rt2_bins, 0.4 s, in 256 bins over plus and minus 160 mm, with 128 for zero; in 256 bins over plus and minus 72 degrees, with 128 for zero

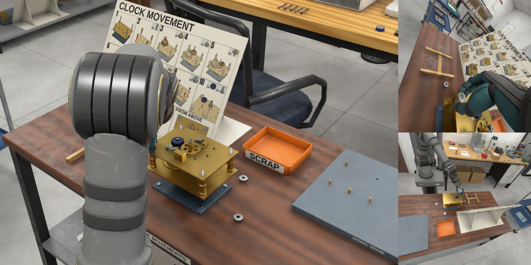R 411 287 117, 0 -2 -100, 66 75 -2, 22, tips 13 22 104, 20 57 105, 5 56 105. Base. Camera -143 -296 702, 63 52 -57, 63 -78 -1

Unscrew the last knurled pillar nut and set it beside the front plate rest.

0 128 128 129 129 128 73 186 128 128 128 128 128 128 128 128 128 128 128 128
